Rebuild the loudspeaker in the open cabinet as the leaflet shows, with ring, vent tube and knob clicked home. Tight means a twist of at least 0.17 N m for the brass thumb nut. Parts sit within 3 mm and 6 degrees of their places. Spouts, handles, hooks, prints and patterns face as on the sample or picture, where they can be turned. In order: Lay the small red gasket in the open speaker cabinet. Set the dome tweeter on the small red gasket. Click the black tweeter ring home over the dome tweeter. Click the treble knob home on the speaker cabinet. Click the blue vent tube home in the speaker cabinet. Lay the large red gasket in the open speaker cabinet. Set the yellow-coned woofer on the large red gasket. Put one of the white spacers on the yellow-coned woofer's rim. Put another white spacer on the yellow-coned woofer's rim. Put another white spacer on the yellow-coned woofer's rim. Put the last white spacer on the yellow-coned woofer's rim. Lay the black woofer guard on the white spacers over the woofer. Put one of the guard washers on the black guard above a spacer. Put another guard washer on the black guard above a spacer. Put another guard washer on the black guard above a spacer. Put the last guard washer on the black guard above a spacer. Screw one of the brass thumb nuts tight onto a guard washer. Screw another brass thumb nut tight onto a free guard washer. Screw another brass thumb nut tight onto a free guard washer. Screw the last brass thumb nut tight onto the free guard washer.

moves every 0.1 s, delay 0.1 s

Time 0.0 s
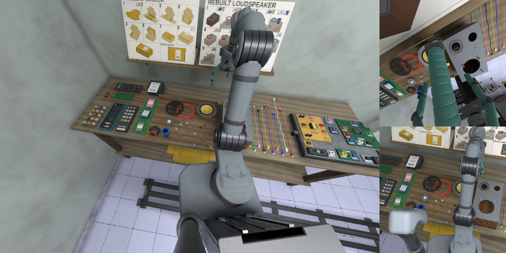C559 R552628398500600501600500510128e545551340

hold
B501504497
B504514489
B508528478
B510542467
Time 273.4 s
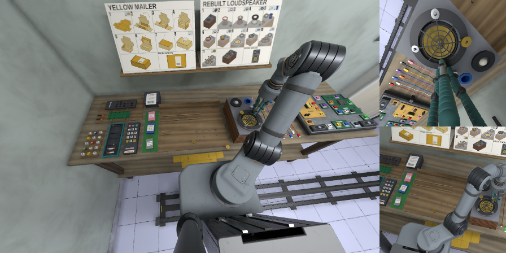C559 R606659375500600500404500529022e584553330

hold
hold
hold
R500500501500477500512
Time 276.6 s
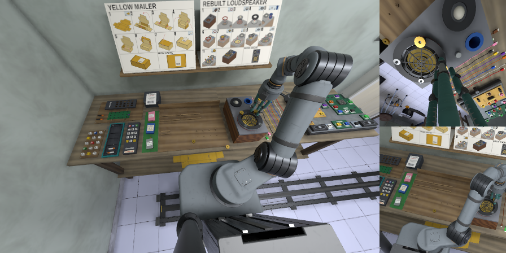C559 R606659375500600500469500595035e590557325

R500500500500532500500e502502499
R500500500500552500500
R500500500500556500500
R500500500500555500500
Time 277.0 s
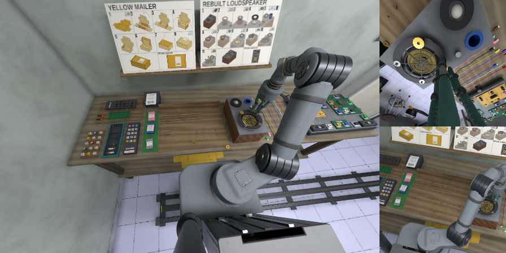C559 R606660375500600500504500600023e590558325

R500500500500553500500
R500500500500540500490
R499500500500526500500
R499500500500520500500
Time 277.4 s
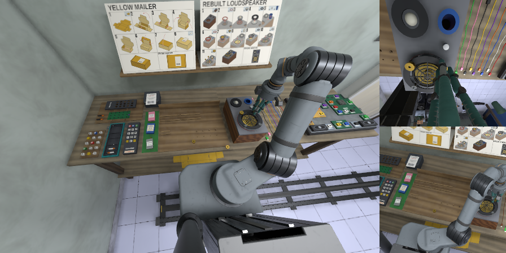C559 R606660375500600500566500576023e590557326

R499500500500519500500
R499500500500518500500
R499500500500520500500
R499500500500533500500
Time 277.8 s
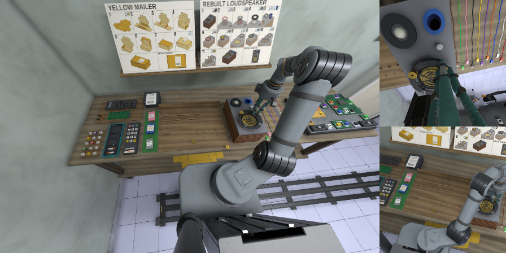C559 R606660375500600500584500554022e590557326

R499500500500548500500
R499500500500554499500
R499500500500555499500
R499500500500555500500e500501501
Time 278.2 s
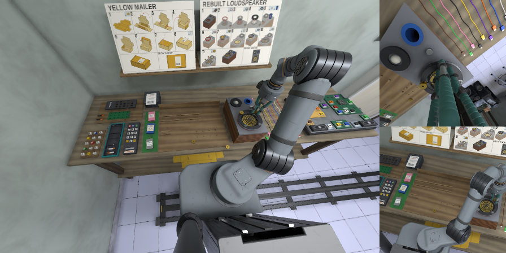C559 R606660375500600500600500497022e589556326

R499500500500556500500
R499500500500556500500
R499500501500556500500
R499500501500555500500
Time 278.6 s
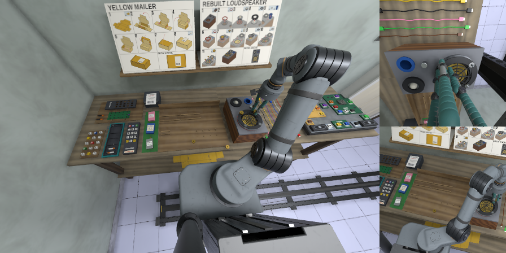C559 R606659374500600500557500418022e588555327

R499500501500555500500
R499500501500555500500
R499500501500555499500
R499500501500555499500
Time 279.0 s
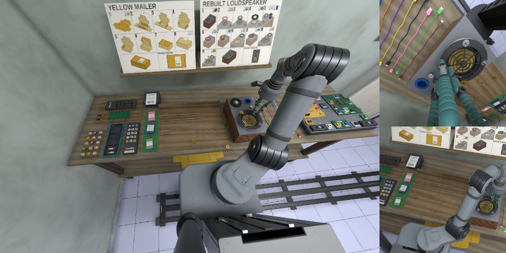C559 R606659375500600500479500402022e587555328

R499500501500555500500e499500501
R500500501500556500500
R500500501500553499500
R500500501499540499500
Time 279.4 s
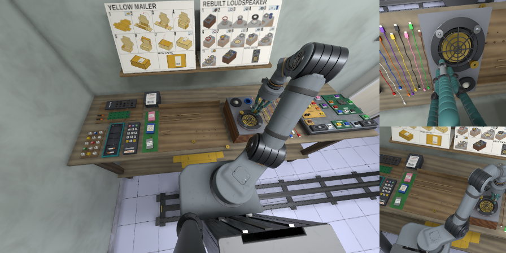C559 R606659375500600500419500441022e586554329

R500500501499526500500
R500500501500520500500
R500500501500518500500
R500500501500518500500
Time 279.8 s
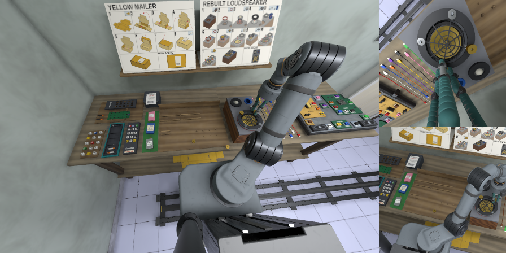C559 R606659375500600500401500488022e585554330

R500500501500521500500
R500500501500533500500
R500500501500543499500
R500500501500531499500
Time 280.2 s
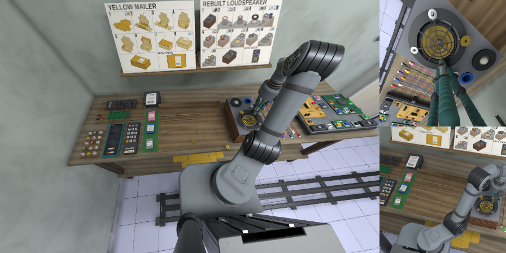C559 R606659375500600500404500529022e584554331

hold
R500500500500502500500
R500500500500500500500
R500500500500496500512
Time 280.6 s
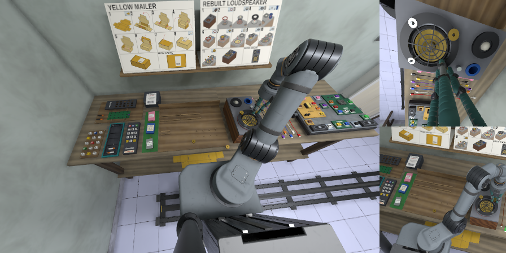C559 R606659375500600500412500547022e584553331

R500500500500476500500e505501497
R500500500500456500500
R501500500500447500500
R500500500500445501500
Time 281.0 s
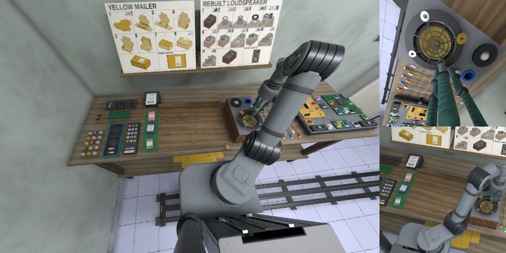C559 R606660375500600500400500504035e585554330

R499500500500444501500
R500499500500444500500
R501499500500444500500
R500500500500444501500
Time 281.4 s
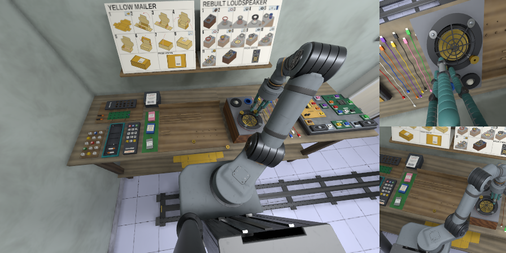C559 R606659375501600500430500429035e586554329

R500501500500444501500
R500500500500444501500
R500500500500445501500e505503495
R500500500500444500500
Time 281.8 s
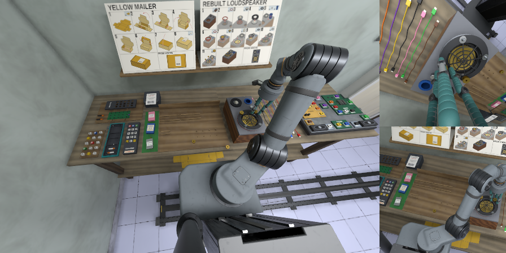C559 R606659375500600500495500400035e587555328

R501500499500444500500
R500500500500444501500
R499500501500444501500
R500500500500444501500
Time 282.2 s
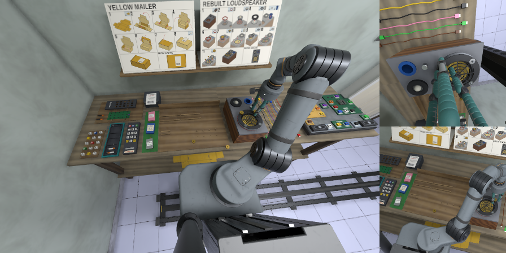C559 R606659375500600500571500429035e588556327

R500500500500444500500
R501500500500444500500
R500500500500444500500
R500500500500444501500
